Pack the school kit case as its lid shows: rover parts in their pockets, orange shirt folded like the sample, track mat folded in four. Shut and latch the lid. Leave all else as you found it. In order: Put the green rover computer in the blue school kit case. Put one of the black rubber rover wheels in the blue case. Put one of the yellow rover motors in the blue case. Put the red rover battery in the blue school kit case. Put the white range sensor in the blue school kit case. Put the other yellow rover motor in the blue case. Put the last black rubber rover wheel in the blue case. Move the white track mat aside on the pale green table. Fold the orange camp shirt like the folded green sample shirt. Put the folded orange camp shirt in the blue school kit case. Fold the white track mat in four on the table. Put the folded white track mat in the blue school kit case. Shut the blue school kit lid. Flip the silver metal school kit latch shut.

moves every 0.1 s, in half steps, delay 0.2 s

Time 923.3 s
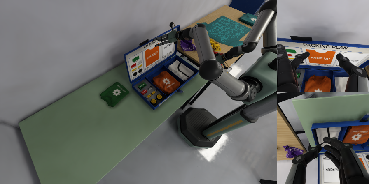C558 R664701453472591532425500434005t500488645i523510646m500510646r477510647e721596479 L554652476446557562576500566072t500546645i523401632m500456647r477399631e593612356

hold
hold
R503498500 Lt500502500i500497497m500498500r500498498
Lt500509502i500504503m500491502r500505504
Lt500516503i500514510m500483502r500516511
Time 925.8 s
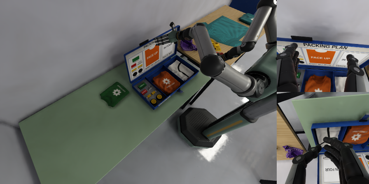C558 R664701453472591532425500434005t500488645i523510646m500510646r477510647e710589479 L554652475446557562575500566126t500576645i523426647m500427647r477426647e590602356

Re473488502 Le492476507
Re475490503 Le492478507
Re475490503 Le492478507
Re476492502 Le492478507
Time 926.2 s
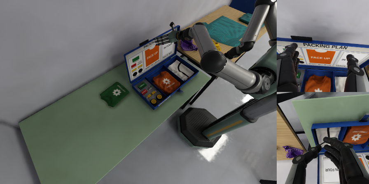C558 R664701452472591532425500434005t500488645i523510646m500510646r477510647e703586479 L554653475446557562575500566126t500576645i523426647m500427647r477426647e588597356

Re478492503 L503498500e491480508
R504498498e478492503 Le491478508
Re479492501 Le493476510
Re482492501 Le493478510
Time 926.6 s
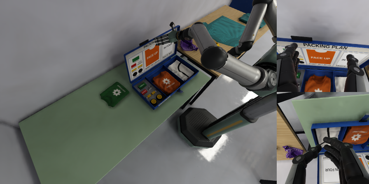C558 R664701452472591532425500434005t500488645i523510646m500510646r477510647e698584478 L554652475446557562575500566126t500576645i523426647m500427647r477426647e586592357

Re483492502 Le494482508
Re485494504 L504496501e494482511
Re485494504 Le494482508
R503496500e485494504 Le493480510
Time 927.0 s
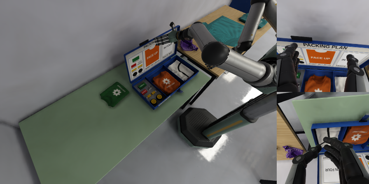C558 R664701452472591532425500434005t500488645i523510646m500510646r477510647e693582478 L554652475446557562575500566126t500576645i523426647m500427647r477426647e585587358

Re486492502 Le494478511
Re490494503 Le497482508
R504498498e495498504 L503496500e497488508
Re498498503 Le498494506
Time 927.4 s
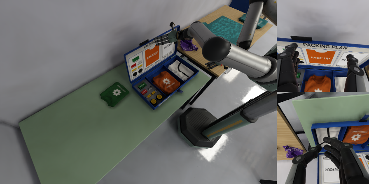C558 R664701453472591532425500434005t500488645i523510646m500510646r477510647e690580477 L554652475446557562575500566126t500576645i523426647m500427647r477426647e584582359

Re498496503 Le498496506
hold
hold
hold
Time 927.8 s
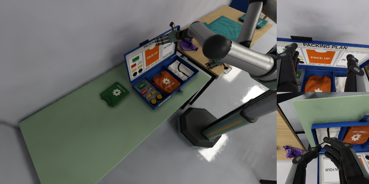C558 R664701452472591532425500434005t500488645i523510646m500510646r477510647e689580477 L554652475446557562576500566126t500576645i523426647m500427647r477426647e584581360

hold
L498490499503492492500t500498500i500502500m500501500r500502500e496512502
L491486498506486485500t500494500i500506500m500505500r500505500e493522500
L487488498507484480500t500492500i500509500m500508500r500508500
L487488498507482480500t500490499i500510499m500510499r500509499
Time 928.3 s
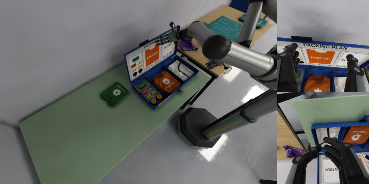C558 R664701452472591532425500434005t500488645i523510646m500510646r477510647e689580477 L553651476446558561573496568126t500574645i523428647m500428647r477428647e583583359

L490486497508482483500t500490499i500510499m500510499r500510499
L490486497508482483500t500492500i500510500m500510500r500510500
L490486497507482480500t500494500i500505500m500504500r500504500
L488486499507484480500t500494500i500505501m500505500r500505500
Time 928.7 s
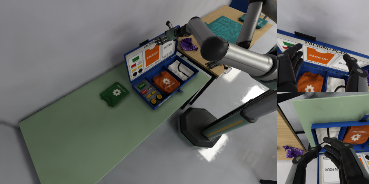C558 R664701452472591532425500434005t500488645i523510646m500510646r477510647e689580477 L550649475447563557561482577104t500562645i523441646m500441647r477440647e583583360

L488488499506484482500t500501500i500502500m500501500r500501500
L487488498506484482500t500500501i500505500m500504500r500504500
L487488498509484482500t500501500i500501500m500502500r500502500
L490486497509482482500t500496499
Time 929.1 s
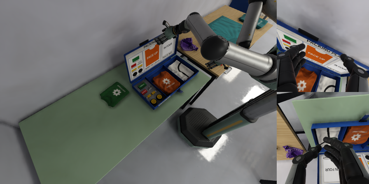C558 R664701452472591532425500434005t500488645i523510646m500510646r477510647e689580477 L546647475450567554547470583096t500559646i523446647m500445647r477445647e583583361

L490488497506482482500t500497499i500501500
L488488499506484482500t500494500i500503500m500503500r500503500
L488488499507484480500t500498500i500499500m500501500r500501500
L488488496507482480500t500497500i500501500m500502500r500502500
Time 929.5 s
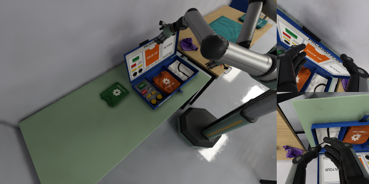C558 R664701452472591532425500434005t500488645i523510646m500510646r477510647e689580477 L543645474453572551531459586092t500556645i523448647m500447647r477447647e583583363

L487492498506482485500t500500499i500502500
L486496499505482486500t500497500i500506500m500505500r500505500
L487498500502482487500t500494500i500508500m500508500r500508500
L486500502502482487500t500491500i500510500m500510500r500510500
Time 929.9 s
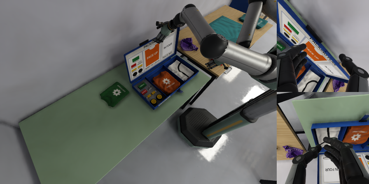C558 R664701452472591532425500434005t500488645i523510646m500510646r477510647e689580477 L539644474456575549513452586087t500554645i523449647m500449647r477449647e583584365

L484500501504480485500t500490500i500511500m500511500r500511500
L486500499504480485500t500491500i500511500m500511500r500511500
L486500499504482488500t500493500i500505500m500505500r500505500
L486500499504482488500t500493500i500505500m500505500r500505500
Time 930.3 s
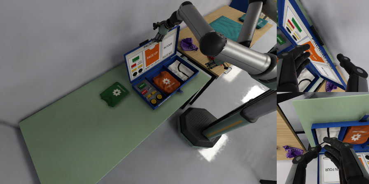C558 R664701453472591532425500434005t500488645i523510646m500510646r477510647e689580477 L535644474458579545495449586067t500545645i523461647m500461647r477460647e584584370

L487498500504482485500t500496500m500504500r500504500
L487500500504482485500t500495500i500503500
L486500499502480487500t500495500
L486500499502480487500t500499500
